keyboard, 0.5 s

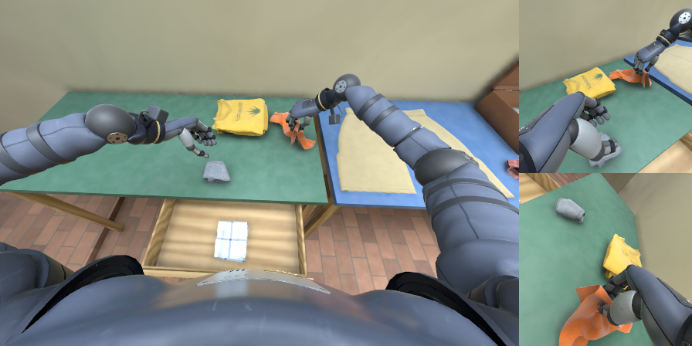R 147 488 509, 0 99 13, -98 -3 22, 1, tips 16 40 123, 21 56 124, 4 57 125, -13 53 122, -27 55 109. L -150 392 331, 50 86 -11, -22 0 -98, 33, tips 15 -23 124, 21 -71 125, 4 -71 125, -13 -72 121, -27 -74 110. Base. Head 3 58. Camera 1395, 0 85 53, 100 0 0

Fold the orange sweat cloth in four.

R> a8 r39 s40 k3 e13 x1 thumb 1 8 -3 index 0 -4 -2 middle 0 -3 -1 ring 0 -1 0 little 0 -1 0
